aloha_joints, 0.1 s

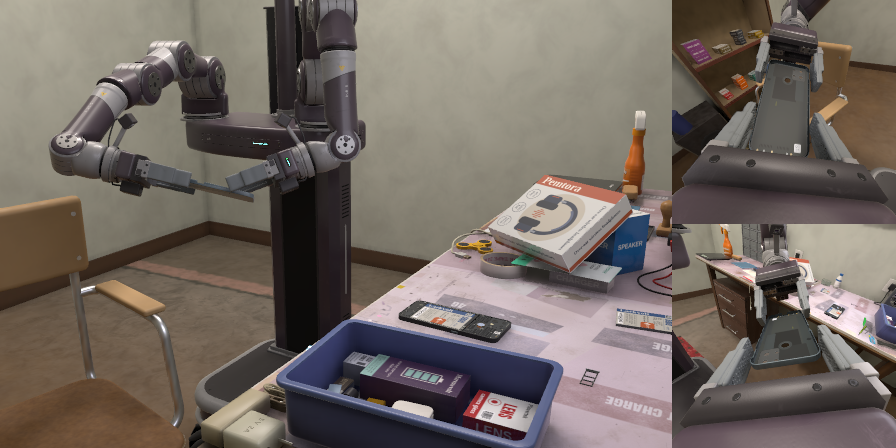R joints -17 73 20 28 -112 -96 -146, 478 153 165, -53 81 -26, 73 59 35, 90. L joints 41 8 73 86 -89 -72 171, 424 226 155, 69 -66 -30, -72 -59 -36, 76. Torso joints 670. Camera 1339 1031 423, -81 -51 -28, -53 85 -1
[0.719, 0.141, 1.278, 1.499, -1.556, -1.256, 2.984, 0.81, -0.291, 1.278, 0.348, 0.491, -1.947, -1.671, -2.549, 0.96, 0.670]

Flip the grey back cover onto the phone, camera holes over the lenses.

[0.719, 0.141, 1.278, 1.499, -1.556, -1.256, 2.984, 0.77, -0.303, 1.273, 0.357, 0.496, -1.942, -1.659, -2.553, 0.95, 0.670]
